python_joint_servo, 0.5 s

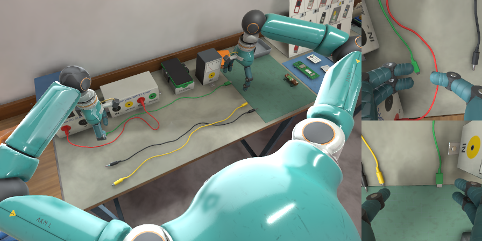R joints 104 95 -62 111 104 -94 47, 468 -336 931, 1 1 -100, 100 -7 1, 100, tips 0 -59 146, 12 58 146, -12 57 146. L joints 104 67 -56 100 95 -102 41, 524 203 914, 0 -1 -100, -96 28 0, 22, tips 0 20 129, 12 -19 131, -12 -19 131. Torso joints 366. Base. Camera 48 191 1531, 49 -31 -82, -53 -85 0
right.servo_j([1.813, 1.650, -1.083, 1.934, 1.819, -1.640, 0.820])
right.gripper.move(0.100)
right.move_thumb(0.000, -0.059, 0.146)
right.move_index(0.012, 0.058, 0.146)
right.move_middle(-0.012, 0.057, 0.146)
left.servo_j([1.817, 1.175, -0.975, 1.754, 1.660, -1.777, 0.723])
left.gripper.move(0.022)
left.move_thumb(0.000, 0.020, 0.129)
left.move_index(0.012, -0.019, 0.131)
left.move_middle(-0.012, -0.019, 0.131)
torso.move(0.366)
base.move(0.000, 0.000, 0.000)

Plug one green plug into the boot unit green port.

right.servo_j([1.767, 1.633, -1.098, 1.959, 1.780, -1.583, 0.841])
right.move_thumb(0.000, -0.058, 0.145)
left.servo_j([1.777, 1.147, -0.995, 1.716, 1.609, -1.736, 0.675])
left.move_thumb(0.000, 0.021, 0.130)
left.move_index(0.012, -0.020, 0.131)
